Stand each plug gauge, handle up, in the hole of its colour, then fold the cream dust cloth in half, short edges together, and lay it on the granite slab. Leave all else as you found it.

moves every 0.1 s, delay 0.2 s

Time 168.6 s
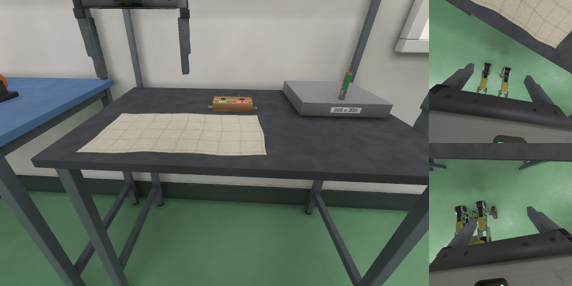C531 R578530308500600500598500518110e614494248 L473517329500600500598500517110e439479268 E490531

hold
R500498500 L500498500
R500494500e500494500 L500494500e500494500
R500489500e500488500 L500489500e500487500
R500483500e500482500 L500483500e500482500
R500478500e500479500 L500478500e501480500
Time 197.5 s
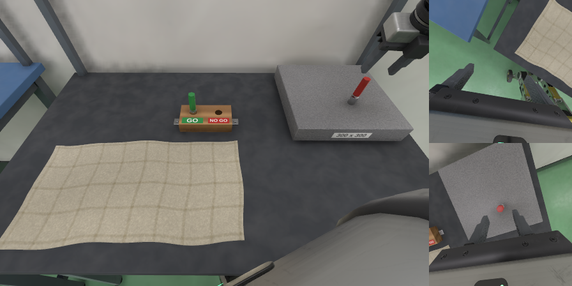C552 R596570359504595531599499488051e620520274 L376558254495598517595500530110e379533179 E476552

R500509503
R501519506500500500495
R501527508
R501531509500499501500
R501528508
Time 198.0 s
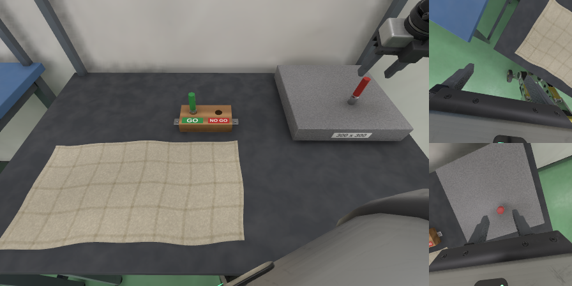C552 R596575361505595531599499488046e619521277 L376558254495598517595500530110e379533179 E476552

R501522506
R501512503
R501504501500500500497
hold
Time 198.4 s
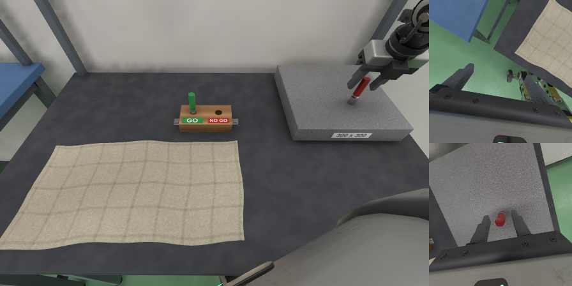C552 R597587364503595531599500488046e619522279 L376558254495598517595500530110e379533179 E476552

R500500500500500500460
R500500500500500500460
R500500500500500500482
hold
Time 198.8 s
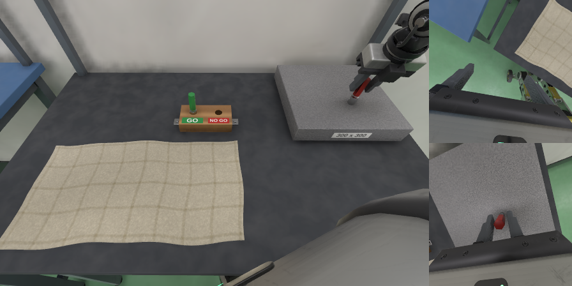C552 R597587364503595531599500488018e619522280 L376558254495598517595500530110e379533179 E476552

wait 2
R498488500
R492478500500499500500
R476478499501497500500
R458484498501496500500
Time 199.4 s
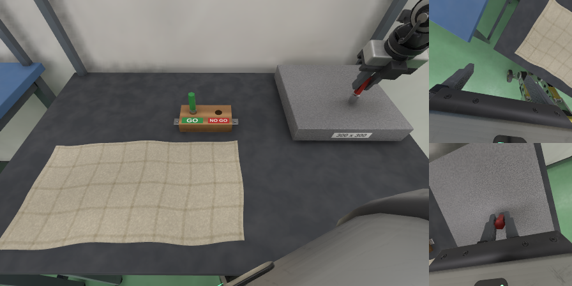C552 R594581364503595531599500489018e619522279 L376558254495598517595500530110e379533179 E476552

R448492498502495500500
R445498498503494500500
R444501498502493500500
R443501497502493500500
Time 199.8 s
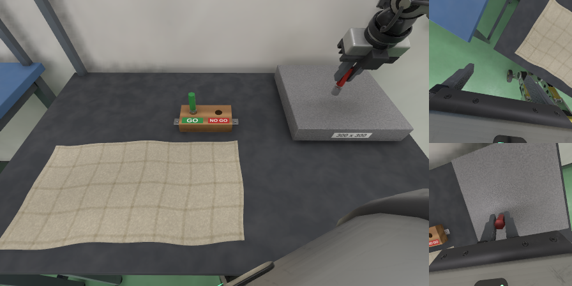C552 R575578363501594534600500496018e616525285 L376558254495598517595500530110e379533179 E476552

R443501497502494500500
R444500497503494501500e480513530
R444500498503493501500e476510531
R444500498502493500500
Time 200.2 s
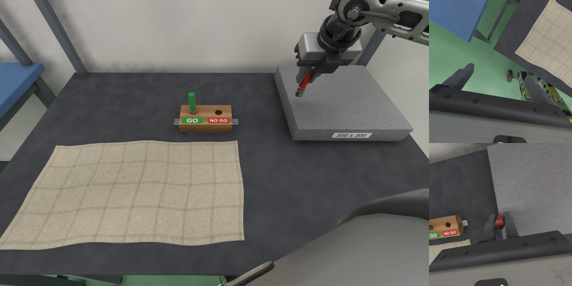C552 R550579362497593537600500506018e609532298 L376558254495598517595500530110e379533179 E476552

R443501497502494500500
R443501497503494501500
R444501497503494501500
R446502498502494500500
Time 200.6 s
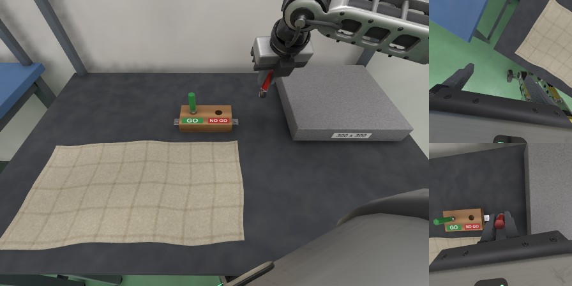C552 R525579361493591540599500516018e596537312 L376558254495598517595500530110e379533179 E476552

R452510498502494500500
R462518498502495500500
R477523498
R491524499
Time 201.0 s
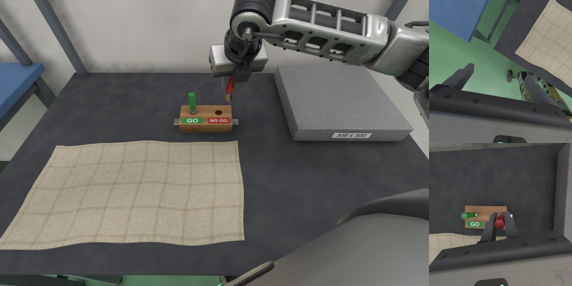C552 R504583360490590542597500524018e580542321 L376558254495598517595500530110e379533179 E476552

R498515500
hold
hold
hold
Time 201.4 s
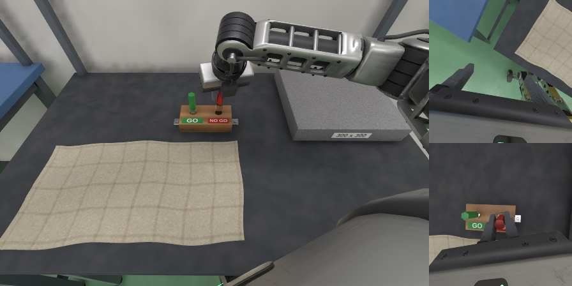C552 R502590360490590542597500524018e578545321 L376558254495598517595500530110e379533179 E476552

hold
R500501500
R499503500
R499505500
R499506500
R500506500
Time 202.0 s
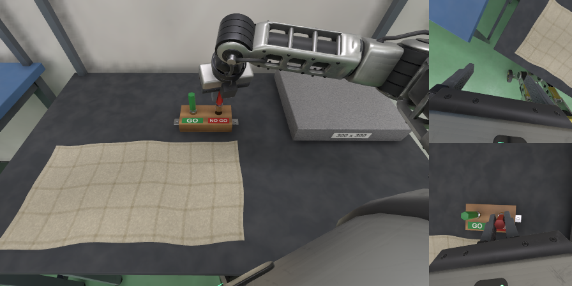C552 R502591360490590542597500524018e578546321 L376558254495598517595500530110e379534179 E476552

R500505500
R501504498
R501503497499499500500
R500503499496499499500
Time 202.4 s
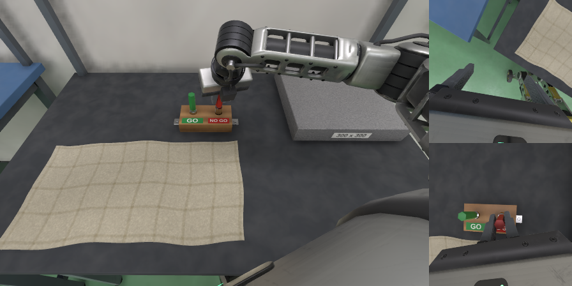C552 R502593360490590542597500524018e578547320 L376558254495598517595500530110e379534179 E476552

R500503502494500498500
R499503503493500498500
R499503503494500498500
R499503503495500499500
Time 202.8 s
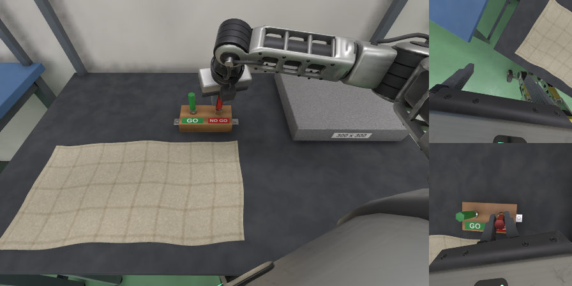C552 R502595360491593535597500525018e576547321 L376558254495598517595500530110e379534179 E476552

R500504502497500499500
R500504501
R500505501500500500500
R500506500
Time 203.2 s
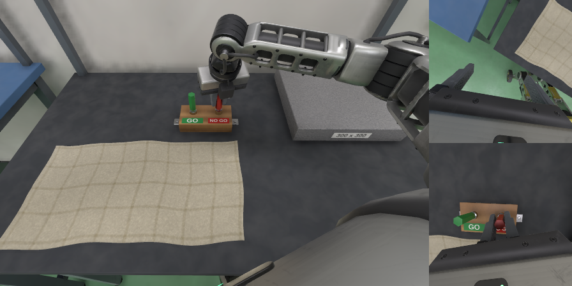C552 R501596361493595530597500525018e574547322 L376558254495598517595500530110e379534179 E476552

R500506500
R500505500
hold
hold
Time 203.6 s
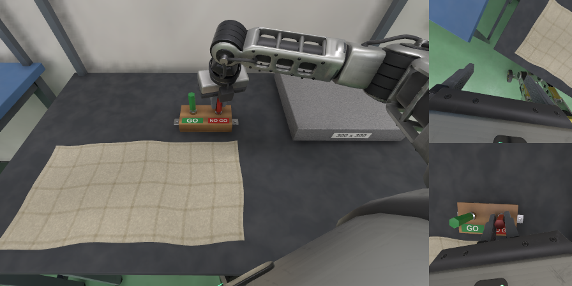C552 R501598361492595530597500525018e574548322 L376558254495598517595500530110e379534179 E476552

R500500500
hold
hold
hold
R500500500500500500524
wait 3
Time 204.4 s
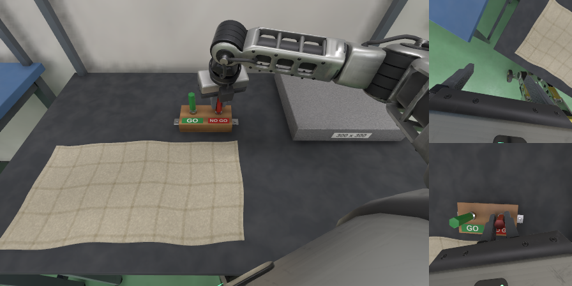C552 R501598361492595530597500525040e574548322 L376558254495598517595500530110e379534179 E476552

L500500500500500500497
R500494500 L505502501
R500484499 L513505504499501500489
R497473497499501500500 L524511508498503500500
R491464493498502500500 L534517512498504499491
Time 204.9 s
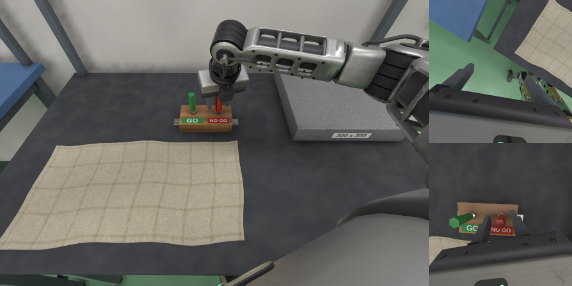C552 R501595361492595531597500525042e575546322 L379559255495599516595500530099e379533179 E476552

R479469487496503499500 L541522515498504499500
R466483481494504499500 L543524518497505499492
R457496477492505499500 L543526520497505499500
R453501476491506499500 L543527520497505499491e491474541
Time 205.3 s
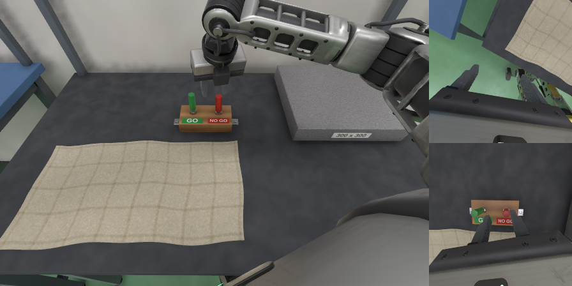C552 R492583355494597525598501521042e565543326 L395568261496599512597501523082e376524186 E476552

R452502475491507498500 L544528520498505499500e494476550
R452501475491507499500 L544528520498505499492
R454503476492506499500 L543527520498505499500
R458506478492505499500 L545527518498505499491
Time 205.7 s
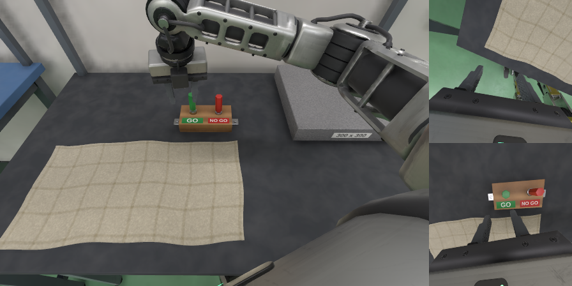C552 R474584346498599514599500512042e543543328 L412579269497600508599501517065e374513208 E476552

R464512481493504500500 L546527516498505499500
R471519485495504500500 L547526513498505499492e519499565
R479526489497503500500 L547525510497505499500e523504561
R486530493498502500500 L546525507497504499496e528510557
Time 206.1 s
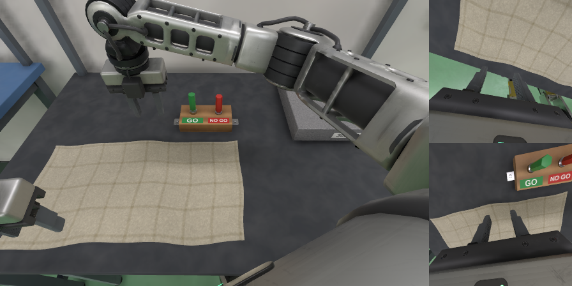C552 R456589336500600502600500504042e527545324 L434592276499600504600501509048e379510237 E476552

R493530496 L540522504498504499500
R497525499 L532516502499503499500
R500516500 L519509500500502499500
L508503500
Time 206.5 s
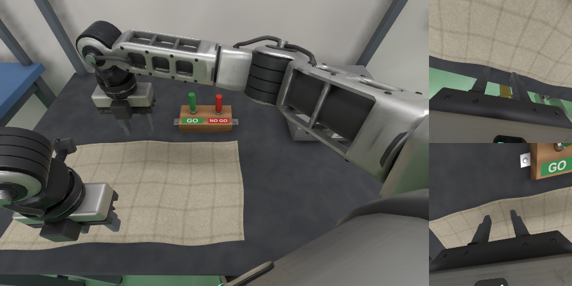C552 R452600334501600500600499502042e523550321 L450601278499600500600501503044e390514257 E476552

R500501500
hold
hold
R501506501 L499507501
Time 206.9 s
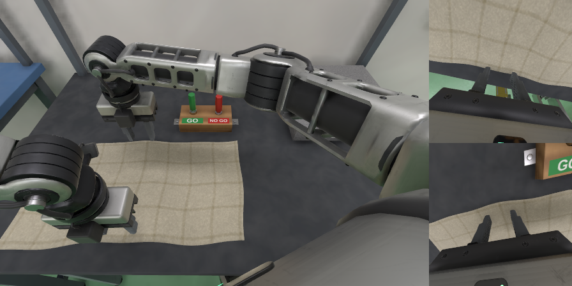C552 R452603334500600500600500502042e523550321 L453602278500600500600500502044e391515259 E476552

R501512501 L499513501
R501515501 L500516502
R500516501 L500517502
R501515501 L500516501
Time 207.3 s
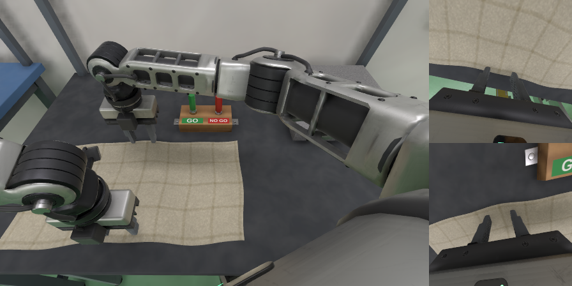C552 R452608334500600500600500502042e523552320 L453608278500600500600500502044e392518260 E476552

R501513501 L500514501
R501508501 L500508501
hold
R500504501499500500490 L500504500500500500490
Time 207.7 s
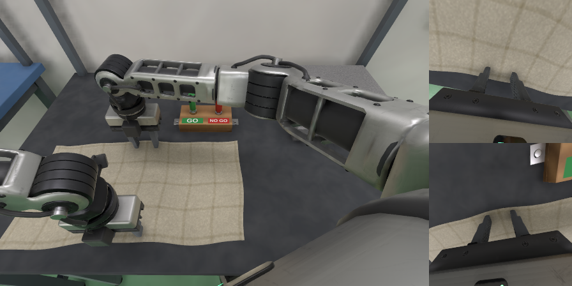C552 R452612335500600500600500502042e523554320 L453612279500600500600500502044e392522261 E476552

R500504501499500500490 L500504500500500500490
R500504500500500500490 L499504500499500500490
R500504500500500500490 L499504500499500500490
R500504500500500500490 L499504500500500500490
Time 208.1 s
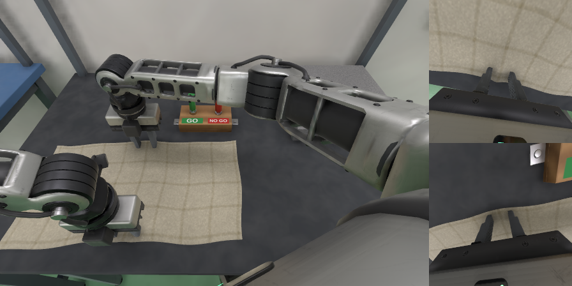C552 R452612335500600500600500502031e523554320 L453612279500600500600500502027e392522261 E476552

R500504501500500500490 L499504500500500500490
R500504501500500500490 L499504500500500500491
R501504500500500500493 L499504500500500500491
R501504500500500500494
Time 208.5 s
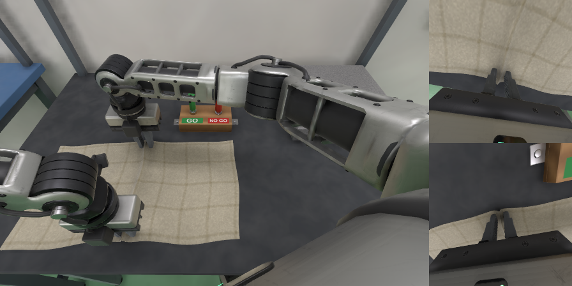C552 R452612335500600500600500502013e523554320 L453612279500600500600500502009e392522261 E476552

hold
R500504500499500499495
hold
hold
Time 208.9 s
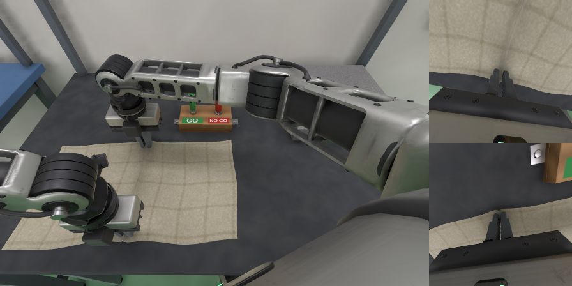C552 R452612335500600500600500502002e523554320 L453612279500600500600500502008e392522261 E476552

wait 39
R502494501500502501500 L498494500499501502500
R503482502500503503500e511499504 L498483500499502503500
R504467502500504505500 L498469502500503505493
R505458501501504506500 L497459502501504506500e504467497
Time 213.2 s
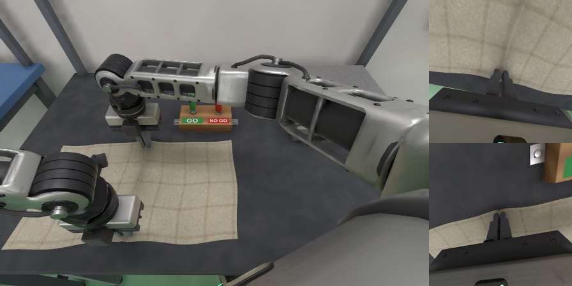C552 R453610335499600500600501501002e525554320 L453610279498600500600502501007e393519261 E476552

R506453502501504507500 L497453502501505507500e507464496
R506451502500505507500 L497451502500505507500e508465494
R506450502500505507500 L497451502500505507500
R506450502501505507500 L496451503500505507500
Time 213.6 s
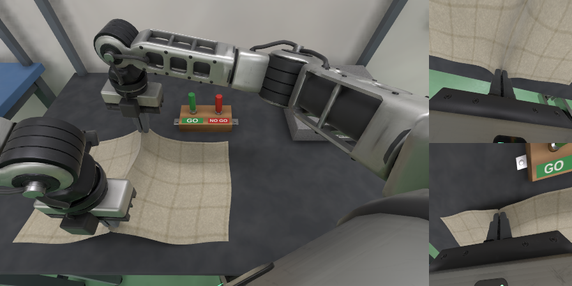C552 R455588336488599502599512493002e532548325 L452589280488599501599512494002e395504259 E476552

R506450501501505507500 L496451503500505508500
R507450501501506508500 L496451504501506508500
R510451503501508509500 L495452506502508509500e510472488
R512453504502509509500e520478505 L493454508503510510500e511474488
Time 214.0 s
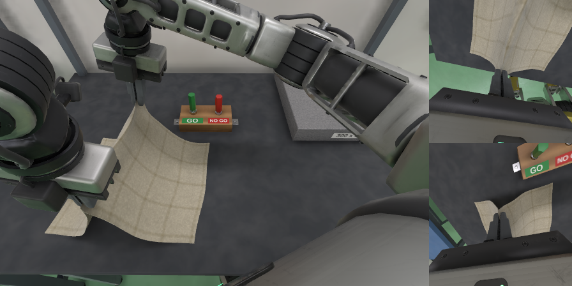C552 R458569336479598504597522487002e538540327 L450570281479598503597521487002e398492254 E476552

R515459504504511509500e524479504 L493462509503512510500e509480491
R517467503505513509500 L492471511504512510500e506486493
R517477503505514509500 L492481513505513509500e504491494
R517483504505514508500 L492487514505514508500
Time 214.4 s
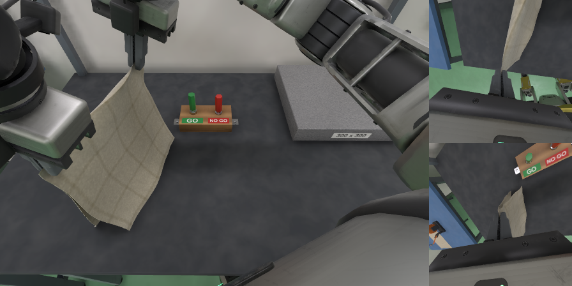C552 R464550338467593513590536474002e547533329 L447551284467594512590535474002e401483250 E476552

R517487503505514508500 L492490515505514508500
R518489502505514508500 L492491515506514508500
R518491501505514507500 L493491516506514508500
R516491500505514507500 L494491517506514508500
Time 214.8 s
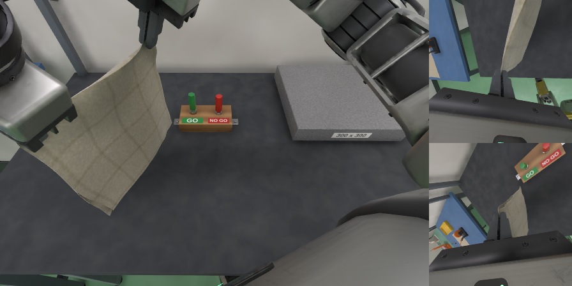C552 R471542339459587528577549460002e557532329 L444545290459587527578548460002e401482248 E476552

R516491500505514507500 L494490517505514508500
R516491500505514507500 L494490517505514507500
R515492499505514508500 L495489518505514507500
R514492498505514508500 L495489518506514508500
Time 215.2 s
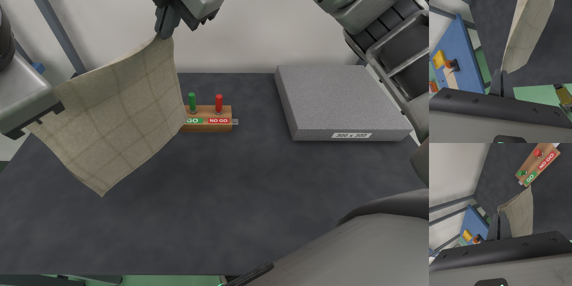C552 R480537339458579545559562448002e563532328 L441540299457579544559561448002e400482246 E476552

R514493498505513507500e513494498 L496488518506514508500
R512494498505512506500e512488498 L497489517505513507500e496499493
R509495498504510505500e506490498 L498491514504510505500
R506497499502507504500 L499493510503507504500
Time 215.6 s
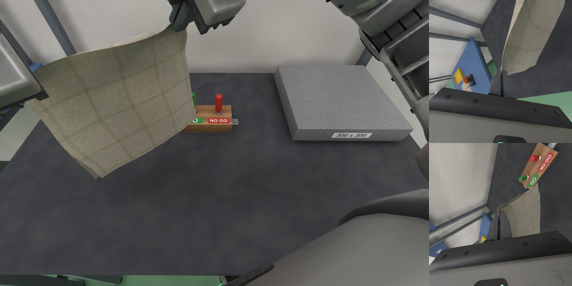C552 R485534338460571558543571444002e568529327 L439535306459571557543570443002e398481243 E476552

R504500500501504502500 L499497506501504502500
hold
hold
hold
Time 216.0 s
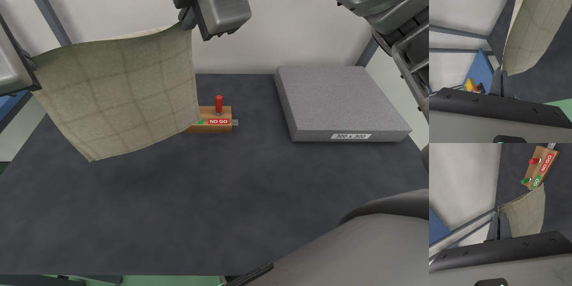C552 R487534338462567564534574442002e569529326 L439534309462567563534574442002e397482243 E476552

hold
hold
hold
hold
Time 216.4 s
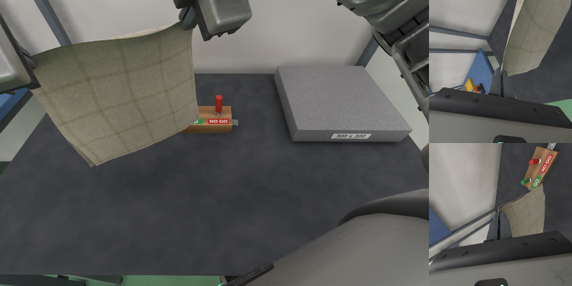C552 R487534338462567564534574442002e569529326 L439534309462567563534574442002e397482243 E476552

hold
hold
hold
hold
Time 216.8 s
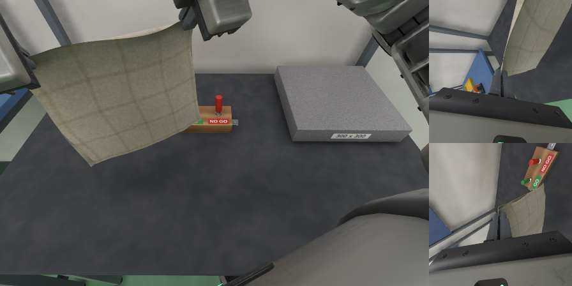C552 R487534338462567564534574442002e569529326 L439534309462567563535574442002e397482243 E476552

B495500503
B487500509
R500499498 B478500515
B470499521
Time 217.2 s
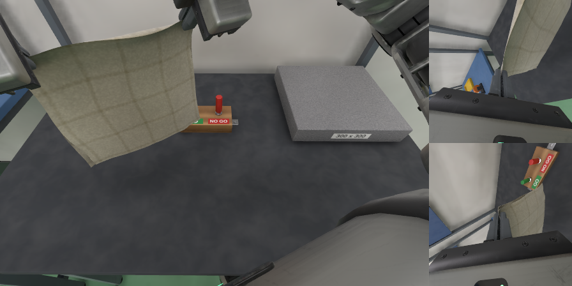C552 R487534338462567564534574442002e569529325 L439534309462568563535574442002e397482241 E476552

B462499526
L500500499 B455499531
R500499499 B449499535
B444498539
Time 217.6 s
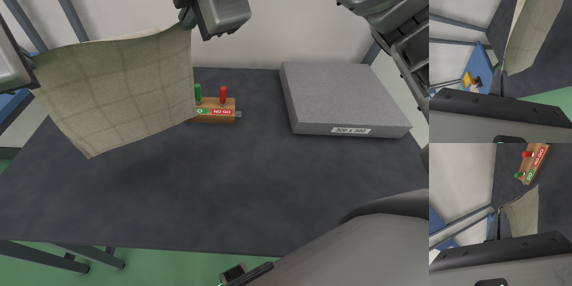C552 R487534338462567564534574442002e569529326 L439534309462567563535574442002e397482242 E476552

B439497542
B435497545
B433497547
B431497548
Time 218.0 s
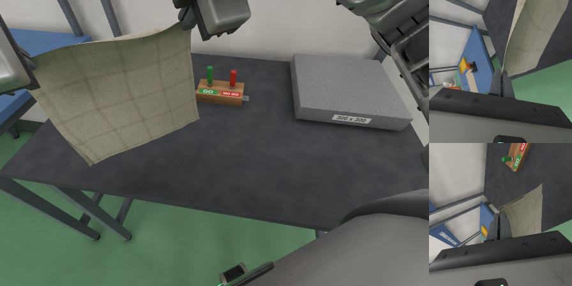C552 R487534338462567564534574442002e569529326 L439534309462567563534574442002e397482242 E476552

R500500500 B430497548
B431497548
B433497547
L500500500 B435497545
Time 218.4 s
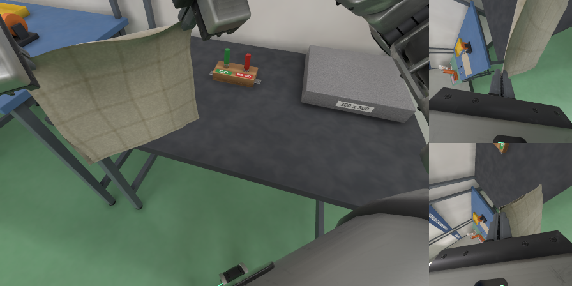C552 R487534338462567564534574442002e568529324 L439534309462567563534574442002e398482237 E476552

B438498543
B443498540
B449498536
B455498531
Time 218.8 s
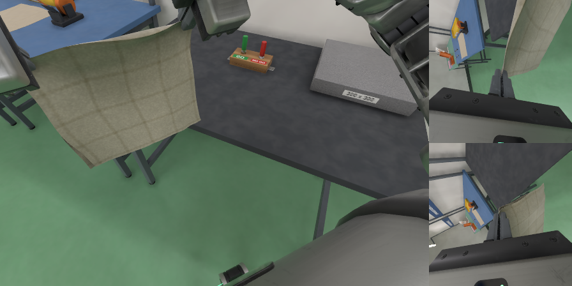C552 R487534338462567564534574442002e568529325 L439534309462567563534574442002e398482239 E476552

B461499526
L500500501 B469500521
B477500516
R501501502 L500501502 B486500511
